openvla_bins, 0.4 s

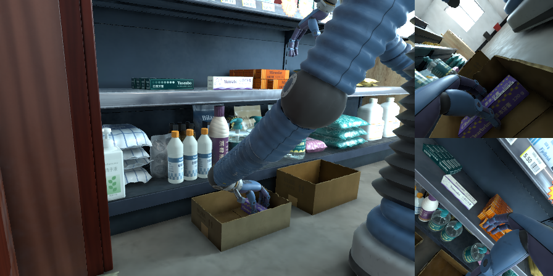R 375 -328 1009, -1 98 22, -51 -19 84, 116, tips 15 -27 139, 23 111 142, 6 111 142, -11 112 137. L 191 278 1013, 28 88 38, -82 43 -38, 41, tips 15 -14 145, 23 -70 142, 6 -70 142, -11 -72 137. Camera 530, 1 -97 -22

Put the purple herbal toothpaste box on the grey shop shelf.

128 128 128 128 128 128 255 128 128 128 128 128 128 128 128 128 128 128 128 128 121 127 128 128 128 56 128 128 128 128 128 128 128 128 128 128 128 128
